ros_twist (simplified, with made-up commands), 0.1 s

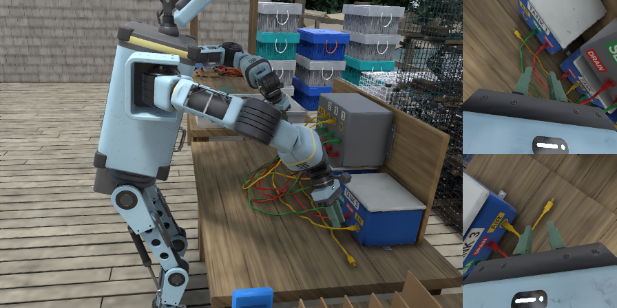R 556 -407 107, 35 -34 -87, -67 -74 2, 30. L 524 184 237, 40 27 -88, 63 -78 5, 33. Base. Camera 72 -1358 738, 14 91 -38, 99 -14 3

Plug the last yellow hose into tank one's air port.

right_twist: {linear: {x: 0.008, y: -0.065, z: -0.012}, angular: {x: 0.02, y: -0.01, z: -0.59}}
right_gripper: {position: 0.030}
left_twist: {linear: {x: 0.029, y: 0.176, z: -0.133}, angular: {x: 0.02, y: 0.00, z: 0.66}}
left_gripper: {position: 0.033}
cmd_vel: {linear: {x: 0.000, y: 0.000}, angular: {z: 0.00}}
